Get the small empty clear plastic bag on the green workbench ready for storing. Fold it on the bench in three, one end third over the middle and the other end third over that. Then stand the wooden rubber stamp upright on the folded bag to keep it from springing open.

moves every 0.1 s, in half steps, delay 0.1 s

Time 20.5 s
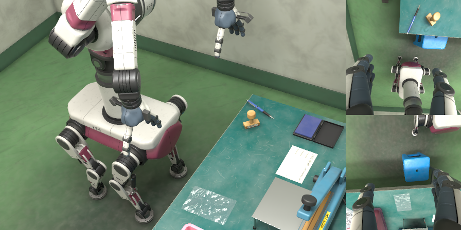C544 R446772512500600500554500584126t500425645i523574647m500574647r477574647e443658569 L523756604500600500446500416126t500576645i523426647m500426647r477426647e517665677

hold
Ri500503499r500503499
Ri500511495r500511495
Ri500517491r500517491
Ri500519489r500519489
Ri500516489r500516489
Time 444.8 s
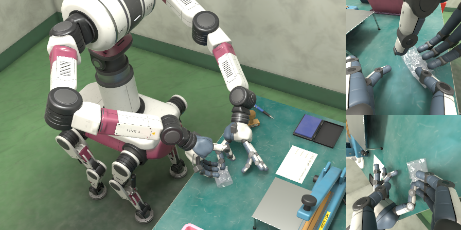C544 R509800502564577502423564497055t500463645i523535647m500535647r477536647e399723499 L518810505478559422406509534053t500536645i523402633m500465647r477398630e504750621

hold
hold
hold
R500500498
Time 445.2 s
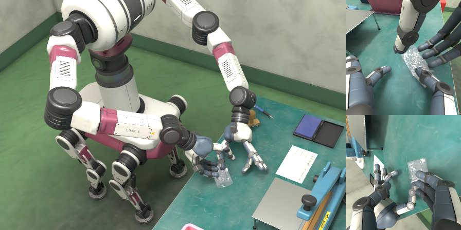C544 R509800501564577502423564498055t500463645i523535647m500535647r477536647e399723499 L518810505478559422406509534053t500536645i523402633m500465647r477398630e504750621

R499498494
R499494492500498500500e506474501
R495490488e514452503
R497490488500500500500e512460503
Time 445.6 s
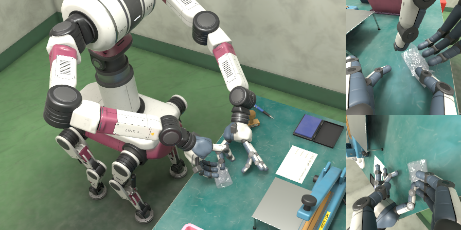C544 R509799500564577503423564497055t500463645i523535647m500535647r477536647e399721499 L518810505478559422406509534053t500536645i523402633m500465647r477398630e505750621

R499494494500502500500
R498500498
hold
hold
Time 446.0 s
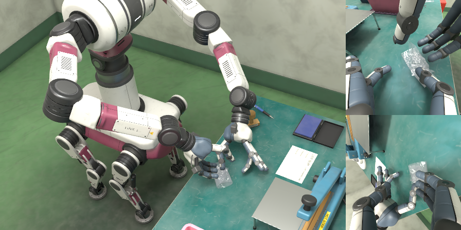C544 R508798499564577502423564498055t500463645i523535647m500535647r477536647e401716499 L518811505478559422406509534053t500536645i523402633m500465647r477398630e505750621

hold
hold
R498500496500504500500
R497500492500508500500
R495498486500514500500
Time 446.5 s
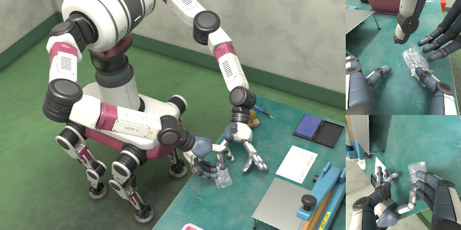C544 R508798499564577501423564498055t500463645i523535647m500535647r477536647e400716499 L518810505478559422406509534053t500536645i523402633m500465647r477398630e505750621

R494498481500518500500
R492496477500522500500
R490498475500524500500
R494498475500520500500
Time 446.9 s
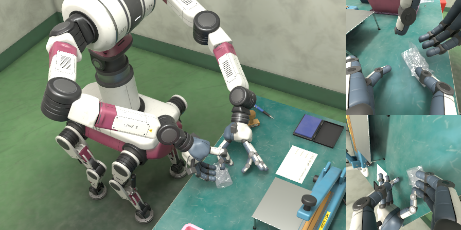C544 R506798495564577493424564508055t500463645i523535647m500535647r477536647e400715499 L518810505478559422406509534053t500536645i523402633m500465647r477398630e505750621

R498502478500514500500
R504504476500508500500
R508504479500504500500
R507504485
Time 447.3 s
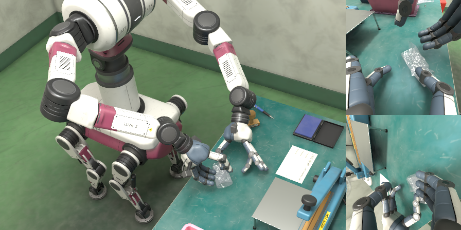C544 R506798489563577486425564517055t500463645i523535647m500535647r477536647e399715499 L518810505478559422406509534053t500536645i523402633m500465647r477398630e505750621

R505504488
hold
R500500498
hold
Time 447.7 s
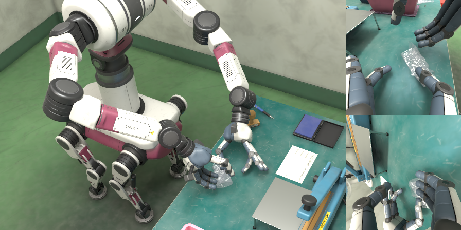C544 R507799487563577486425564517055t500463645i523535647m500535647r477536647e401715499 L518810505478559422406509534053t500536645i523402633m500465647r477398630e505750621

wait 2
R502502500
R504502500
R506504501
R506504503
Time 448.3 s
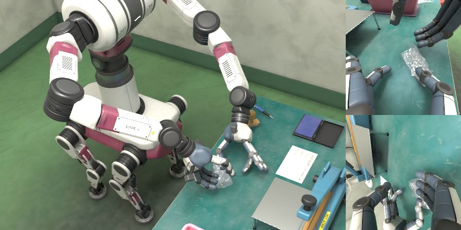C544 R508799487563577486425564517055t500463645i523535647m500535647r477536647e401715499 L518810505478559422406509534053t500536645i523402633m500465647r477398630e505750621

R506504503
R508504503
R508504501
R506504501
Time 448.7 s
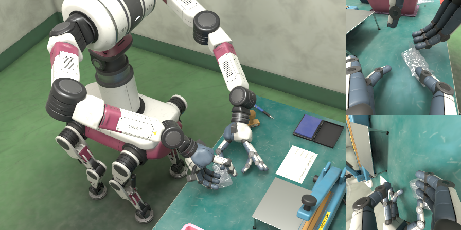C544 R509800487563577486425564517055t500463645i523535647m500535647r477536647e403716499 L518810505478559422406509534053t500536645i523402633m500465647r477398630e505750621

R504504500
R504504500
R506506501
R506506503
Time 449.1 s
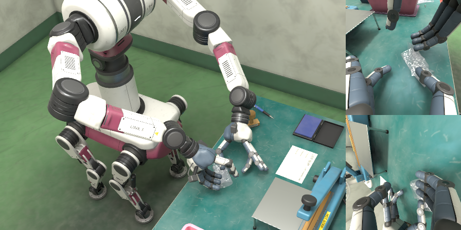C544 R510801487563577486425564517055t500463645i523535647m500535647r477536647e404716500 L518810505478559422406509534053t500536645i523402633m500465647r477398630e505750621

R506506503
R504504500
R504504500
R504504500
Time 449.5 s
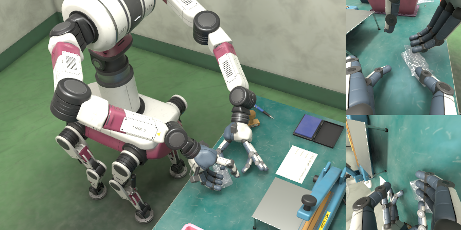C544 R511802488563577486425564517055t500463645i523535647m500535647r477536647e406717500 L518810505478559422406509534053t500536645i523402633m500465647r477398630e505750621

hold
R502502500
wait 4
R500502500
R502504502
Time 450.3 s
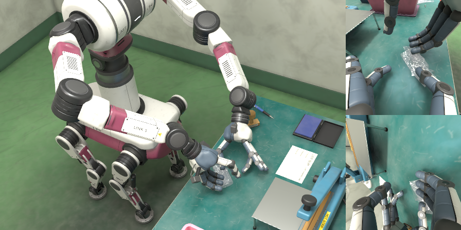C544 R512802488563577486425564517055t500463645i523535647m500535647r477536647e407717500 L518810505478559422406509534053t500536645i523402633m500465647r477398630e505750621

R502506502
R502506500
R502506500
R502506502
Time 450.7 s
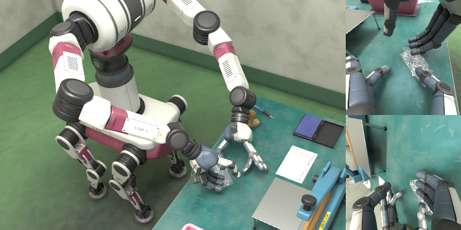C544 R512803488563577486425564517055t500463645i523535647m500535647r477536647e407718500 L518810505478559422406509534053t500536645i523402633m500465647r477398630e505750621

R504506502
R504506500
R502506500
hold
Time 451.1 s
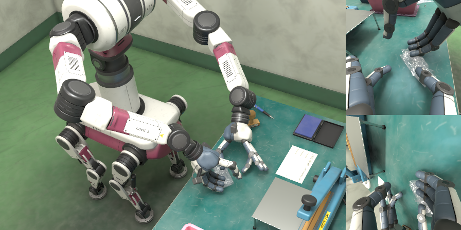C544 R513805488563577486425564517055t500463645i523535647m500535647r477536647e408718500 L518810505478559422406509534053t500536645i523402633m500465647r477398630e505750621

R500502500
hold
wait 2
L500500502
hold
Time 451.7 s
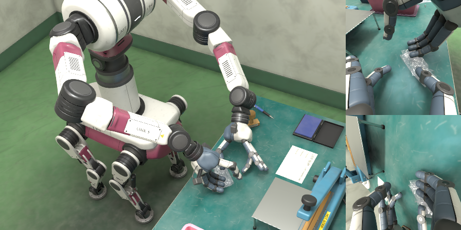C544 R513805488563577486425564517055t500463645i523535647m500535647r477536647e409719500 L518810505478559422406509534053t500536645i523402633m500465647r477398630e505750621

L500500504
L498500504
L497500506
L497500506
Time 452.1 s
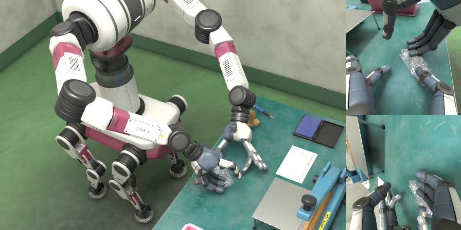C544 R513805488563577486425564517055t500463645i523535647m500535647r477536647e409719500 L518810506478559422406509534053t500536645i523402633m500465647r477398630e507749623

L497500506
L498500504
L497500506
hold
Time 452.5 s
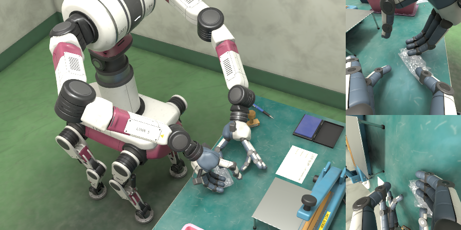C544 R513805488563577486425564517055t500463645i523535647m500535647r477536647e409719500 L517810507478559422406509534053t500536645i523402633m500465647r477398630e509749624

L498500504
L498500502e501506506
hold
hold
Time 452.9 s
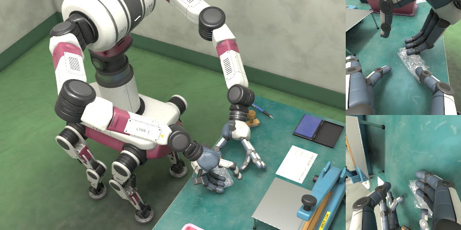C544 R513805488563577486425564517055t500463645i523535647m500535647r477536647e409719500 L517810508478559422406509534053t500536645i523402633m500465647r477398630e511749626

hold
R500502500
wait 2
R500502500
hold
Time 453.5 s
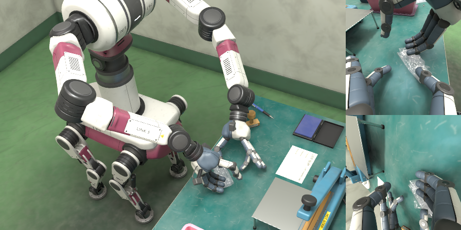C544 R513805488563577486425564517055t500463645i523535647m500535647r477536647e409719500 L517810508478559422406509534053t500536645i523402633m500465647r477398630e510749626

hold
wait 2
L500498502
L500496502
L500492502
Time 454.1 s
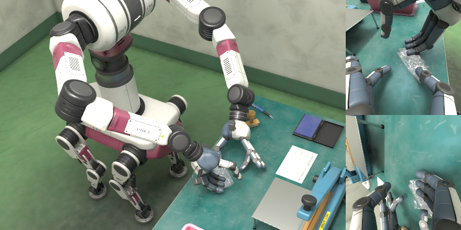C544 R513806488563577486425564517055t500463645i523535647m500535647r477536647e409719500 L517810508478559422406509534053t500536645i523402633m500465647r477398630e511749626

L500488504
L500486504
L498486504
L498488502
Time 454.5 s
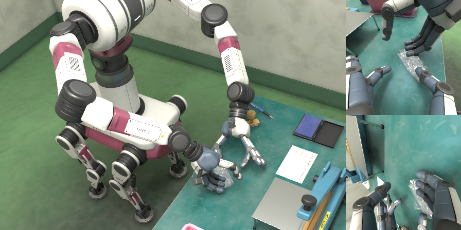C544 R513806488563577486425564517055t500463645i523535647m500535647r477536647e409719500 L517808509478559422406509533053t500536645i523402633m500465647r477398630e513747627

L498488502
L496486502
L496486500
L496486500
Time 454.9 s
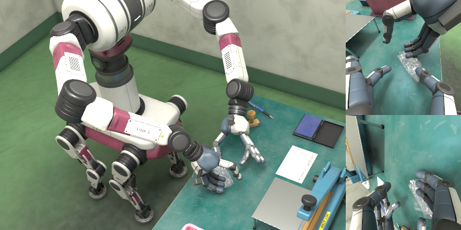C544 R513806488563577486425564517055t500463645i523535647m500535647r477536647e409719500 L516805509478559422406509533053t500536645i523402633m500465647r477398630e515744628

L496486502
L498486502
L498488502
L498490500
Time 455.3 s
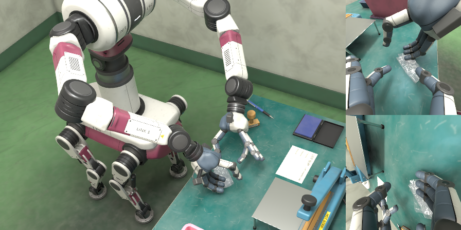C544 R513806488563577486425564517055t500463645i523535647m500535647r477536647e409719500 L515802509478559422406509533053t500536645i523402633m500465647r477398630e516741629

L498494500
L498496500
hold
hold
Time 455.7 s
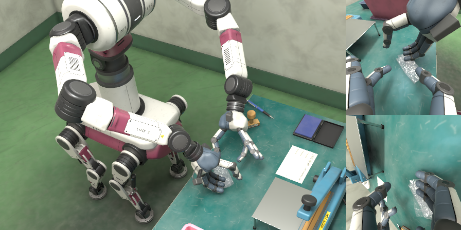C544 R513806488563577486425564517055t500463645i523535647m500535647r477536647e409719500 L515801509478559422406509534053t500536645i523402633m500465647r477398630e517740629

hold
hold
hold
hold
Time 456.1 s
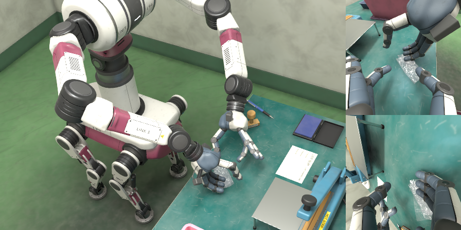C544 R513806488563577486425564517055t500463645i523535647m500535647r477536647e409719500 L515801509478559422406509534053t500536645i523402633m500465647r477398630e517740629

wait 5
L500502496
L501502492
L499504486
L500504480
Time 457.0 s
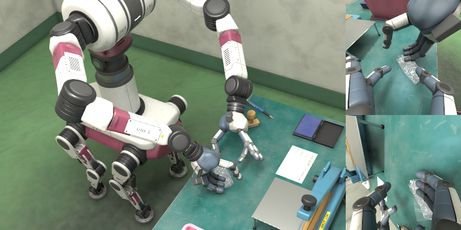C544 R513806488563577486425564517055t500463645i523535647m500535647r477536647e409719500 L515801508478559422406509534053t500536645i523402633m500465647r477398630e516741628

L498504478
L500506478
L501508484
L501512488
